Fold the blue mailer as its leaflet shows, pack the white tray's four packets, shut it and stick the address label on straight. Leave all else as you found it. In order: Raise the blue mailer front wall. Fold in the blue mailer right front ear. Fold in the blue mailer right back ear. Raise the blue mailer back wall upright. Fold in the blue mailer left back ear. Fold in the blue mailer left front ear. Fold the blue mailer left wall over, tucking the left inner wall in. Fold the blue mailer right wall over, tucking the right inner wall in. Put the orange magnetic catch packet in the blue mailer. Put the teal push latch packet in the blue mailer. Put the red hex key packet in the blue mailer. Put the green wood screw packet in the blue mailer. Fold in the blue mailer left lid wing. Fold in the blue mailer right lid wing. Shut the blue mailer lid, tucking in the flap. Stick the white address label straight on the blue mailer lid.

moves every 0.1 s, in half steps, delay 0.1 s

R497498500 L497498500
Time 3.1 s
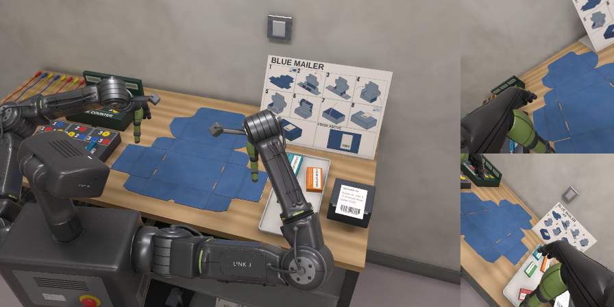C542 R506687449500600500512500599096t515488623i521606624m504606625r487607622l472604602e527682367 L420701506500600499489499401096t515512623i521394624m504394625r487393622l472396602e343671477

R497492500 L497494500
R497480500e500484500 L499482499e503482500
R499464499e500468500 L499464499e503466500
R499452499e500456500 L497452500e503456500
R497448500e499452501 L497448500e503454500
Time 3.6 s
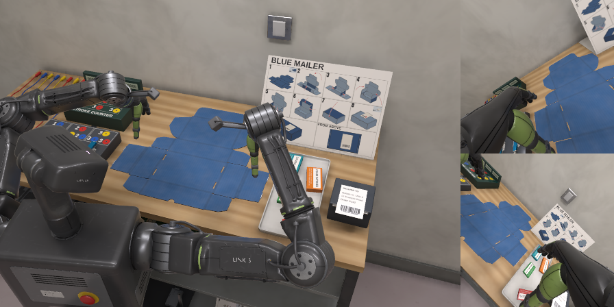C542 R506680449500600500512500599096t515488623i521606624m504606625r487607622l472604602e526675367 L420694506500600500489499401096t515512623i521394624m504394625r487393622l472396602e343665477

R497446500e499452501 L499448499e504452498
R497452500e500458500 L499454499e503456500
R497458500e501462501 L497458497e501458501
R497458500e501462501 L497460497e500458500
R496464499e503468500 L497466500e500462500
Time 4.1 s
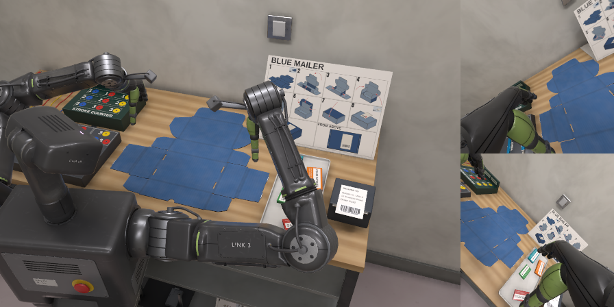C542 R506666449500600500512500599096t515488623i521606624m504606625r487607622l472604602e526663367 L420680506500600499489499401096t515512623i521394624m504394625r487393622l472396602e343652477

R497478497e504482501 L497478500e500472503
hold
hold
hold
hold
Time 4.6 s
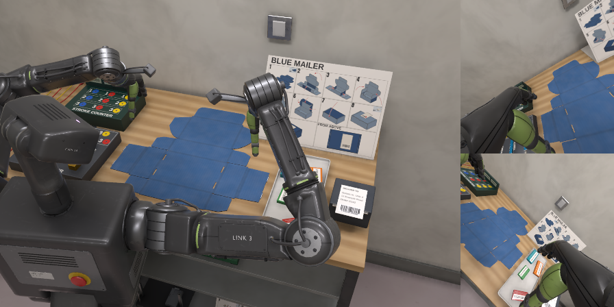C542 R506665449500600500512500599096t515488623i521606624m504606625r487607622l472604602e527660367 L420679506500600499489499401096t515512623i521394624m504394625r487393622l472396602e343649477

hold
B496499497
R497496500 B485496487
B470493475
B457490464
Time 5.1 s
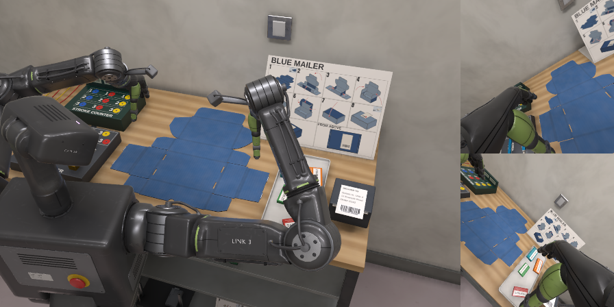C542 R510665436500600499517501598096t515488623i521606624m504606625r487607622l472604602e527660356 L427680497500600499484499401096t515512623i521394624m504394625r487393622l472396602e347649473

B450488458
B448487456
B452489460
B462491468
B476495479
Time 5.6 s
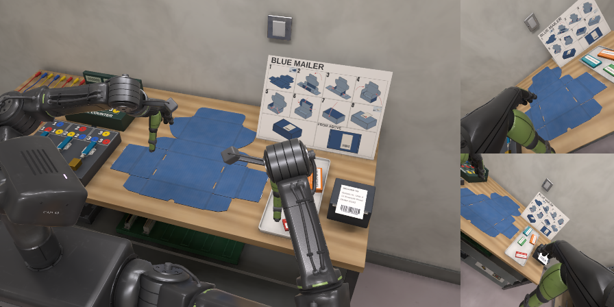C542 R517664390500600501531499595096t515488623i521606624m504606625r487607622l472604602e522660311 L444678463500600500470500405096t515512623i521394624m504394625r487393622l472396602e362649453

hold
hold
hold
hold
hold
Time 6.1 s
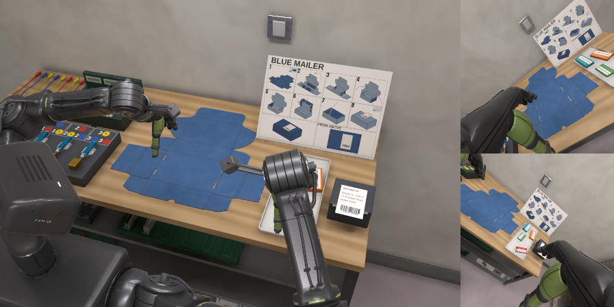C542 R518665392500600500532501595096t515488623i521606624m504606625r487607622l472604602e522660307 L445680465500600499470499405096t515512623i521394624m504394625r487393622l472396602e363649452

hold
hold
hold
hold
hold
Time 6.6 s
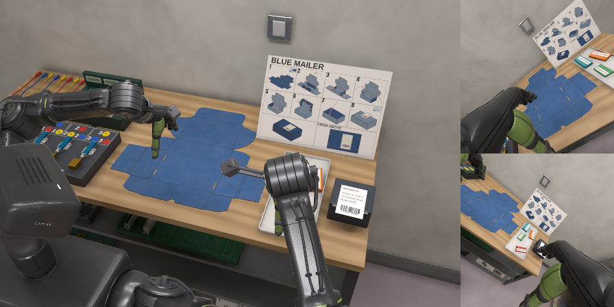C542 R517665391500600500532500595096t515488623i521606624m504606625r487607622l472604602e522660307 L445679464500600499470499405096t515512623i521394624m504394625r487393622l472396602e363649451

hold
R500498500
R506496505504500501500
R513496512506502503500e512518511
R522498517507502504500e516524518
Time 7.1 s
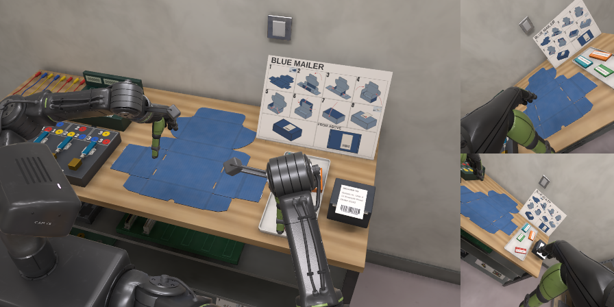C542 R520665393498600503533498594096t515488623i521606624m504606625r487607622l472604602e523662308 L445679464500600500470499405096t515512623i521394624m504394625r487393622l472396602e363649451

R531500525509502505500e521532524
R538502532513504506500e524540533
R544506540512504508500e526544540
R549510547513504509500e526546545
R552518556513506509500e525552555
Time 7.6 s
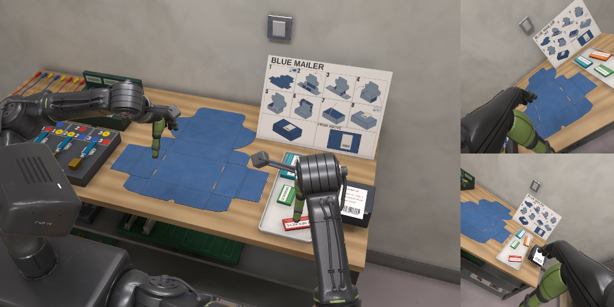C542 R533667404491598515537490592096t515488623i521606624m504606625r487607622l472604602e529672317 L445679464500600500470499405096t515512623i521394624m504394625r487393622l472396602e363649451

R553522564512506511500e523554564
R551532571509506511500e522554571
R549540580508508510500e515552579
R544550589506508511500e508558586
R534560596503506511500e501556591
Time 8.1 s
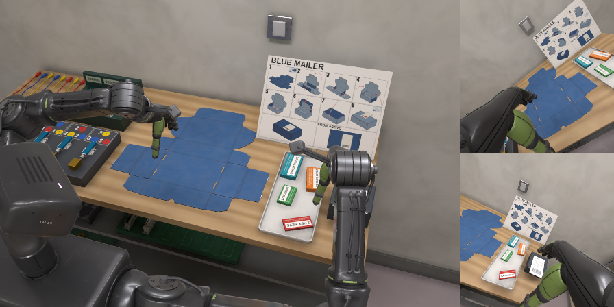C542 R546677423482596522543487589096t515488623i521606624m504606625r487607622l472604602e534688339 L445679464500600500470499405096t515512623i521394624m504394625r487393622l472396602e363649451

R520568602499504510500e495548595
R508572607496504507500e486544601
R492574609493502505500e477544603
R477576612492500503500e468540603
R461576611489500501500e461532602
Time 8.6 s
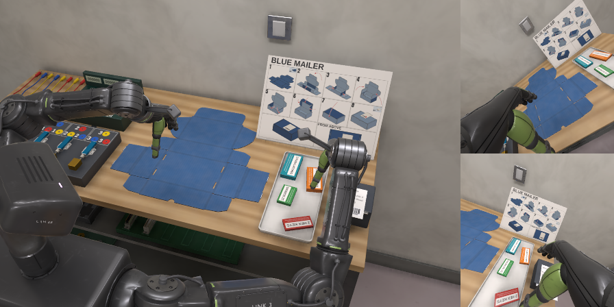C542 R547698453474595518546496589096t515488623i521606624m504606625r487607622l472604602e529700366 L445679464500600500470499405096t515512623i521394624m504394625r487393622l472396602e363649451

R448572607486498498500e454524598
R435568601486494495500e448518596
R426562593485494492500e443514589
R423556584487494491500e439512582
R421546574487492488500e438506574
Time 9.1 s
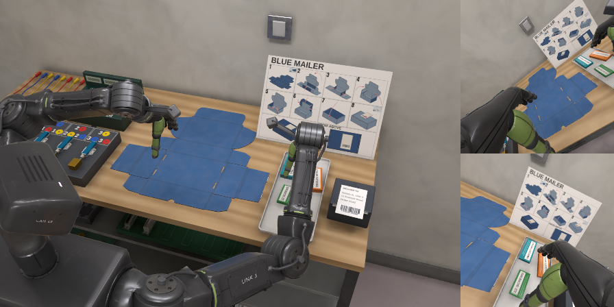C542 R530717480478597503541507591096t515488623i521606624m504606625r487607622l472604602e515705392 L445679464500600499470499405096t515512623i521394624m504394625r487393622l472396602e363649451

R420540565487490488500e441498565
R422530553490490488500e443498556
R427524544491492486500e447496546
R435520536492492488500e450496541
R445514528494492489500e454496536
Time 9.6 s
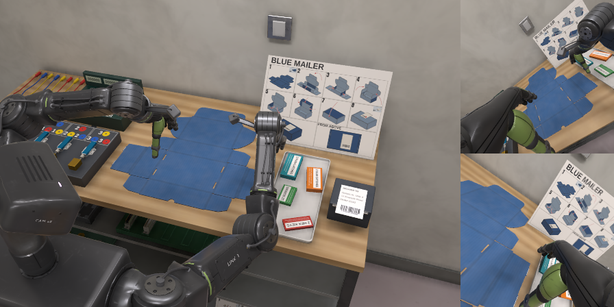C542 R510727495490599490534513593096t515488623i521606624m504606625r487607622l472604602e500704407 L445679464500600499470499405096t515512623i521394624m504394625r487393622l472396602e363649451

R453510522495494490500
R464506516495496493500
R478502510498498496500
R487500502500498497500
hold
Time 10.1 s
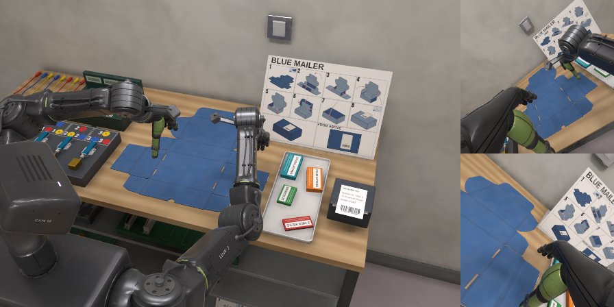C542 R503729498496599487531514594096t515488623i521606624m504606625r487607622l472604602e494703411 L445679464500600499470499405096t515512623i521394624m504394625r487393622l472396602e363649451

hold
hold
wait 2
R498494496
hold
hold
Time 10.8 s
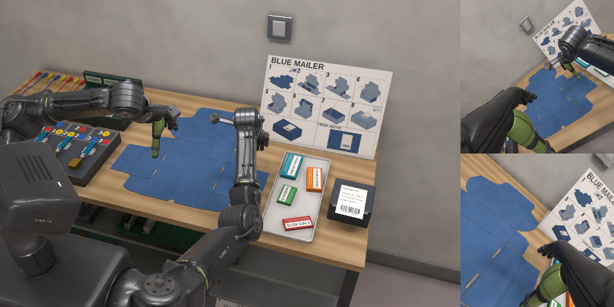C542 R503728498496599487531514594096t515488623i521606624m504606625r487607622l472604602e494703411 L445679464500600499470499405096t515512623i521394624m504394625r487393622l472396602e363649451

hold
L487510518
L473524538497500500500
L463538556
L457544569496500502500
L452548573
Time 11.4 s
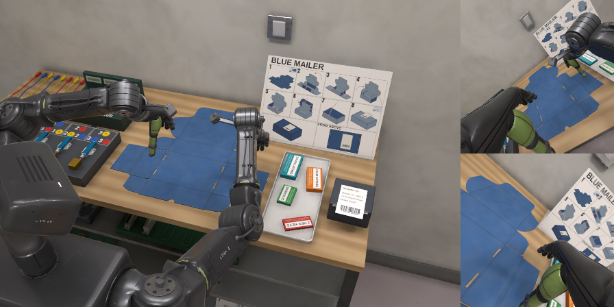C542 R503728498496599487531514594096t515488623i521606624m504606625r487607622l472604602e494703411 L438687476499600497470497405096t515512623i521394624m504394625r487393622l472396602e356655455

R497496497 L452548573497500500500
L454548572496502502500
L452548573e466532507
L454550574497500500500e471530506
L455548573497500500500
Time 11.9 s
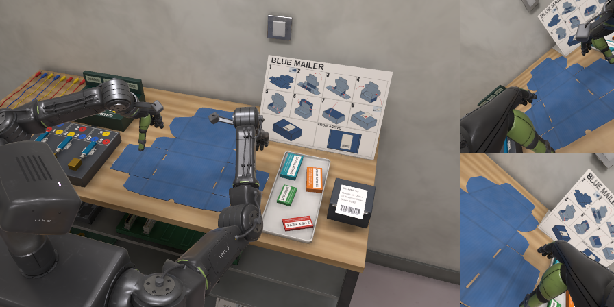C542 R503728498496599487531514594096t515488623i521606624m504606625r487607622l472604602e494703411 L427699494498600494469493405096t515512623i521394624m504394625r487393622l472396602e345665457

L455548573496500502500
L454548574
L455548573497500500500
L454548572496500502500
L454548572
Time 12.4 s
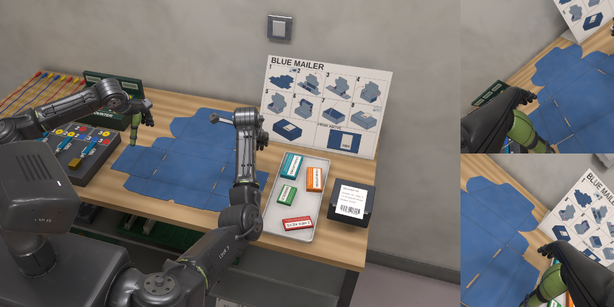C542 R503728498496599487531514594096t515488623i521606624m504606625r487607622l472604602e494703411 L415713515497599489469489406096t515512623i521394624m504394625r487393622l472396602e343674458

L458550570499500501500
L464558557499500501500
L474564541
L485564522500500500500e513526501
L496554504
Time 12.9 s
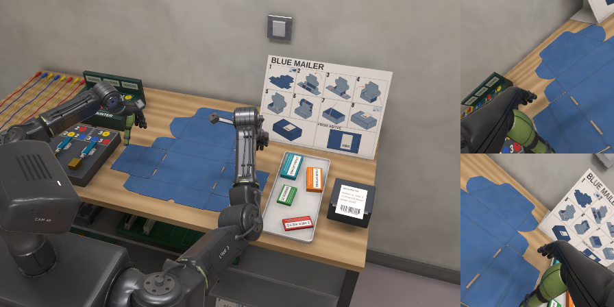C542 R503728498496599487531514594096t515488623i521606624m504606625r487607622l472604602e494704411 L405730531496599487469486406096t515512623i521394624m504394625r487393622l472396602e346682459

L500528497
hold
L500498497
hold
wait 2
L501496496
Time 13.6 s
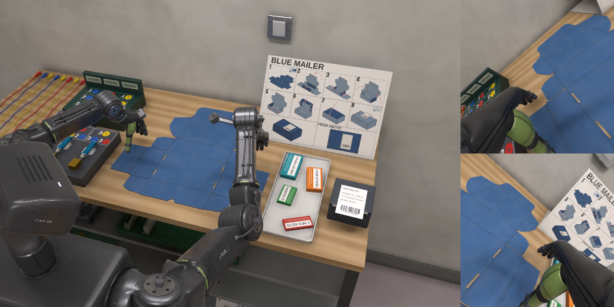C542 R503728498496599487531514594096t515488623i521606624m504606625r487607622l472604602e494704411 L405736531496599487469486406096t515512623i521394624m504394625r487393622l472396602e346684459

L500494494
hold
hold
hold
R500508497 L500504497
R500530497 L499518499
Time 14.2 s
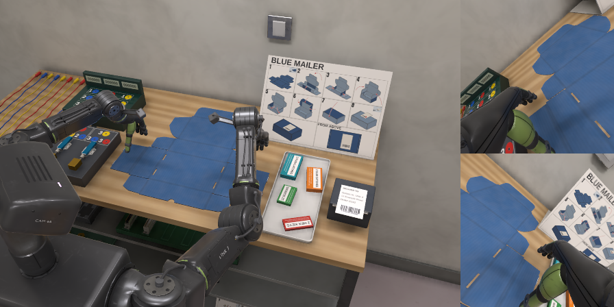C542 R503729498496599487531514594096t515488623i521606624m504606625r487607622l472604602e494704411 L405736531496599487469486406096t515512623i521394624m504394625r487393622l472396602e346684459

R500552497 L494534500
R500568500 L494542500
R500570500500502500500 L494540500
R500556497 L497530497
R498536496 L498518496
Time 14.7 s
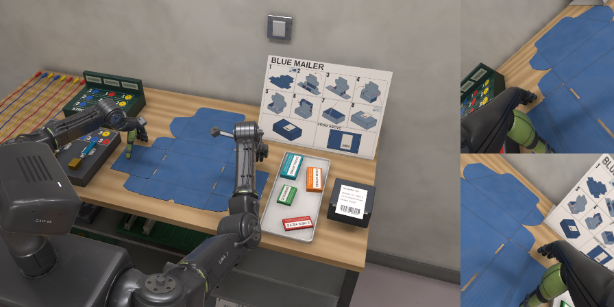C542 R503746498495599486532514594096t515488623i521606624m504606625r487607622l472604602e493712408 L404746532496599487469486406096t515512623i521394624m504394625r487393622l472396602e346689459

R498520496 L498510496
R500510494 L498508493
R498508490 L495506490
R498506487 L495504487
R497504486 L494502486
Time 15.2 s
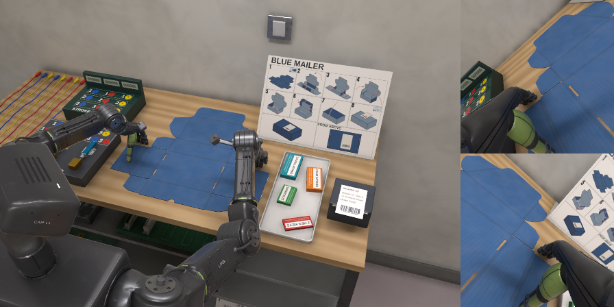C542 R503748497496599488532512594096t515488623i521606624m504609624r487607622l472604602e494715407 L403747531496599488469488406096t515512623i521394624m504391624r487393622l472396602e344690458

R497504486m500496501 L495502487m500504501
Rm500494502 L497502489m500505502
Lm500506502
Rm500493502 Lm500506502
Rm500492502 Lm500507501
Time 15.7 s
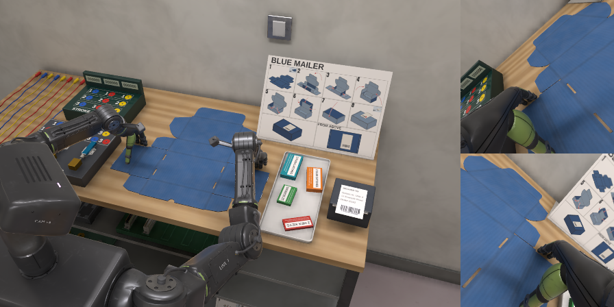C542 R502748496496599488532512594096t515488623i521606624m504610625r487607622l472604602e494716406 L403747529496599488469488406096t515512623i521394624m504391625r487393622l472396602e343690458

Rm500491502 Lm500507501 B496500500
Rm500491502 Lm500507501 B486500500
R498504490 B475500500
Rm500490502 L494502486m501508502 B473500500
Rm500490502 B483500500
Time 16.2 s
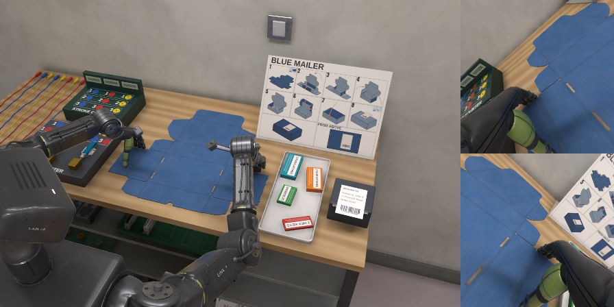C542 R500748488496599488532512594096t515488623i521606624m504605626r487607622l472604602e492716397 L400747521496599488469488406096t515512623i521394624m504396626r487393622l472396602e339689450

hold
Rm500502500 Lm500497499
Rm500504499 Lm499495499
Rm500510499 Lm499492499
Rm500513499 Lm500488499
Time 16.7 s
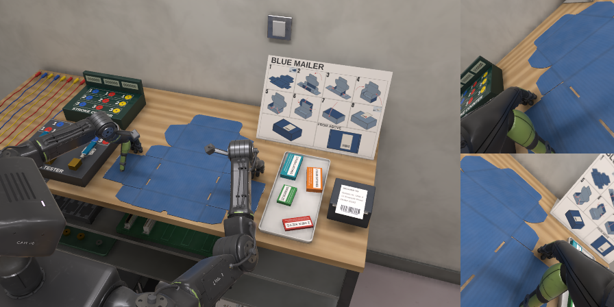C542 R499748487496599488532513594096t515488623i521606624m504597626r487607622l472604602e491715397 L400747520496599488469487406096t515512623i521394624m504399625r487393622l472396602e340690449

Rm500514499 Lm500488499
Rm500513499 Lm500491499
Rm500511499 Lm500493499
Rm500510499
R500498500500500500500 L500498500500500500500
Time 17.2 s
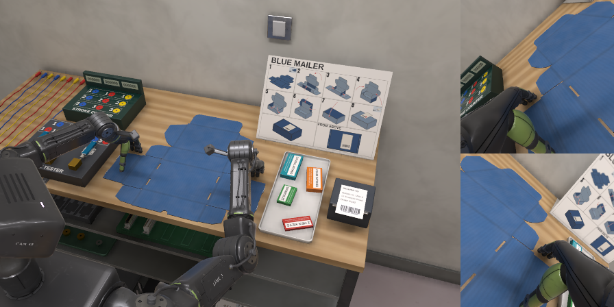C542 R499748487496599488532513594096t515488623i521606624m504608625r487607622l472604602e491715397 L400747520496599488469487406096t515512623i521394624m504391625r487393622l472396602e340690449

R498498490m500506499 L497498489m500497500
R495498476m500502499 L492500473
R489498455m500498500 L484498453m500502501
R485498443m500495501 L479498437m500505502
R480498439m500494501 L478500432m500506502
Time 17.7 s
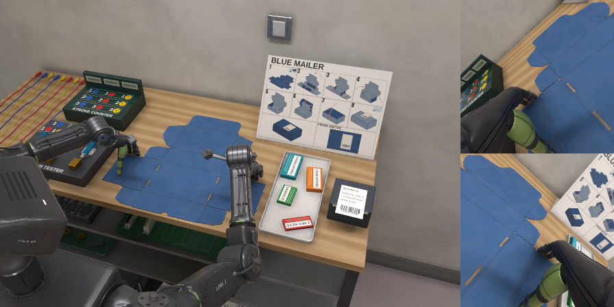C542 R497748477496599488532512594096t515488623i521606624m504612624r487607622l472604602e494722390 L397747510496599489469488406096t515512623i521394624m504389625r487393622l472396602e330690447

R480500439m500494501 L477500433m500506501
R482502440 L479502434m500506501
R482504440m500496501 L479502434
R482504440497498500500m500496501 L480502433m500505501
R483504439i500499500m500495501 L481502432496498502500m500506501
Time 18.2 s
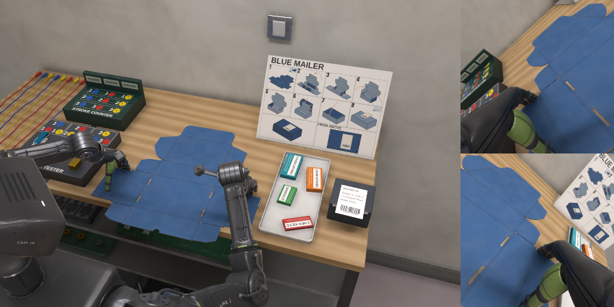C542 R492748463497599489532511594096t515488623i521606624m504609625r487607622l472604602e498731379 L391747494496599489469489406096t515512623i521394624m504391625r487393622l472396602e316690443

R488504445497496500500m500495501 L486502438496496502500
R495504458497494500500m500494501 L491502451497496500500m500506501
R499504475 L494502471497496500500m500506501
R499504489496498502500 L499502489
hold
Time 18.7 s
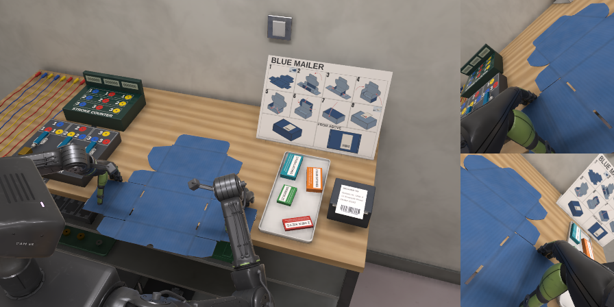C542 R490748454497599489528511595096t515488623i521605624m504607625r487607622l472604602e500734372 L389747484497599489472488405096t515512623i521394624m504394625r487393622l472396602e311690440

Rm500495502
R500502497
R500486497m500494502 L501486496
R498466496499498501500 L501462496497502500500
R498456493501490501500i500501500m500499500 L510452495500512500500m500499500
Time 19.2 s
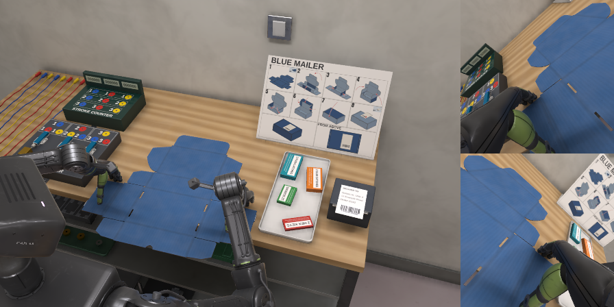C542 R490743454497599488527512596096t515488623i521605624m504602627r487607622l472604602e501732373 L389742484496599488470487405096t515512623i521394624m504398626r487393622l472396602e311689440

R498462487504478501500m500503499 L521464492501522499500m500497499
R496478483506470503500m500504499 L528480490503530497500m500496499
R496492480507466504500m500503499 L532492489503536497500
R493498480509466505500 L533498487501536496500e507498504
R495498479510466504500 L533500487501536496500
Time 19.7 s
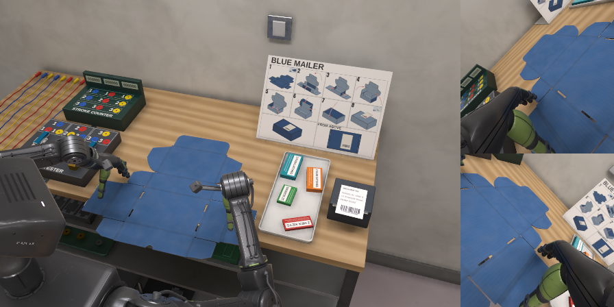C542 R488740450497600493501507600096t515488623i521606624m504606625r487607622l472604602e504732369 L397739481496599490445489417096t515512623i521394624m504394625r487393622l472396602e313688441

R495498479509464502500 L531498487503538497500
R495498479507464504500 L531500487503538497500
R493498480507464504500 L532500489501536496500
R496498480509464502500 L533500487501536496500
R495498479509464502500 L532498486504536496500
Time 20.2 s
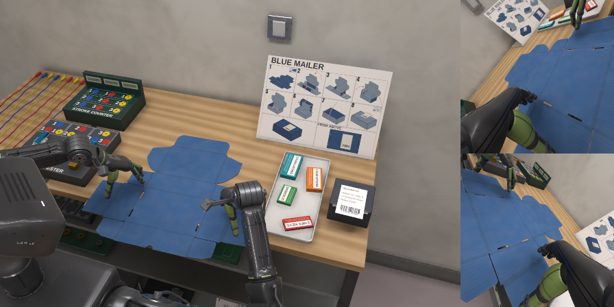C542 R487740444496600501464498593096t515488623i521606624m504606625r487607622l472604602e508732361 L407739478496600494417493444096t515512623i521394624m504394625r487393622l472396602e316689443

R495498479509466505500 L532498486504536496500
R495498479509466505500 L531500487501538496500
R496498480507464504500 L531500487501538496500
R493498480509464502500 L531500487503536497500
R493498480509464502500 L531500487503536497500
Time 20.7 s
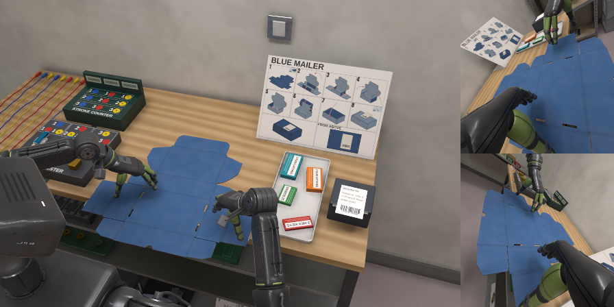C542 R485739439491599507435489575096t515488623i521606624m504606625r487607622l472604602e509732357 L416740475498600497403497476096t515512623i521394624m504394625r487393622l472396602e322691445

R495498479507464504500 L531500487504536496500
R495498479507464504500 L532498489503536494500e534508510
R489502474509468505500 L531500487501538496500e537506510
R480506468510470509500 L531500487503538497500
R464516454512476516500 L529502489503536497500
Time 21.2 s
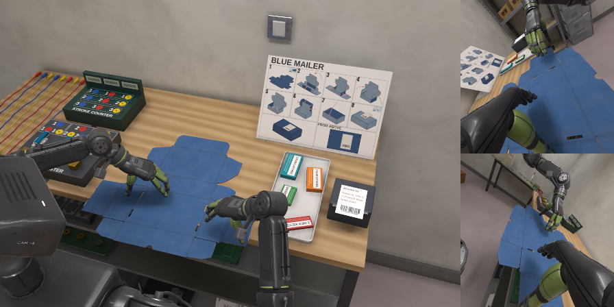C542 R482740434484598511417480553096t515488623i521606624m504606625r487607622l472604602e510733354 L424740472501600499400501508096t515512623i521394624m504394625r487393622l472396602e331694447

R446526440512482525500 L526506489503534497500
R436532431514484529500e460554428 L521522489503526497500
R433534428514486532500 L511542494501514499500
R433534428513486531500 L503544497500506500500
R432534430513486531500 L499532499
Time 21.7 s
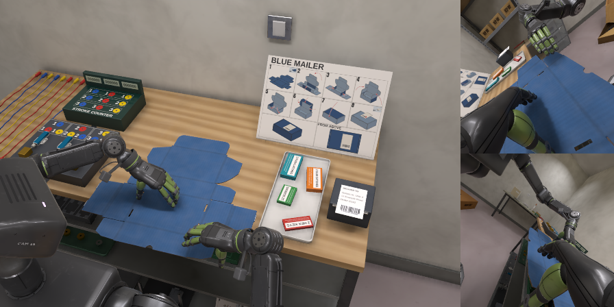C542 R465749416457588519419453536096t515488623i521606624m504606625r487607622l472604602e499746334 L429748470502600500404502528096t515512623i521394624m504394625r487393622l472396602e339700447

R433540437514490532500 L497520500
R438550446514494532500 L497520500
R443566467514502529500 L497522500
R448582488513510528500 Lt500498501
R453586504511516529500 Lm499498501
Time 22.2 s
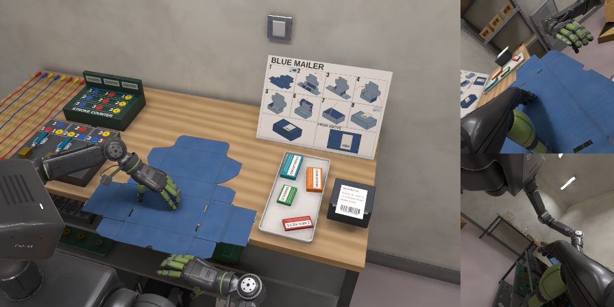C542 R446766405433567532439425526096t515488623i521606624m504606625r487607622l472604602e477755317 L429749470504600500404503528096t515514622i521394624m504395624r487393622l472396602e339700447

R458580516511518526500 Lt500497501
R471552544509520519500
R484520574506524511500e476512535 Lt500496501m499498501
R493500582505522507500e506506535
R498494571503518506500e511504529 Lm499498501
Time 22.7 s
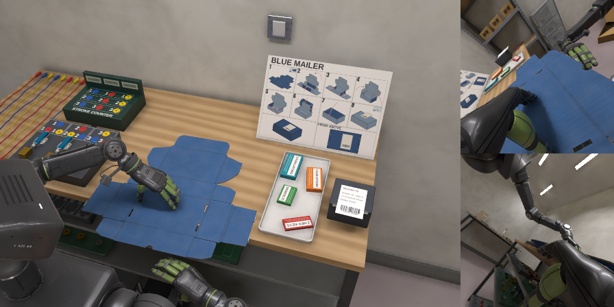C542 R440775420432554550456416530096t515488623i521606624m504606625r487607622l472604602e466759322 L429749470504600500404503528096t515514622i521394624m504394625r487393622l472396602e339700447

R501494547501512501500e504502520 Lt500496502
R501496520500506500500e499500507 Lt500495502m499497502
hold
hold
hold
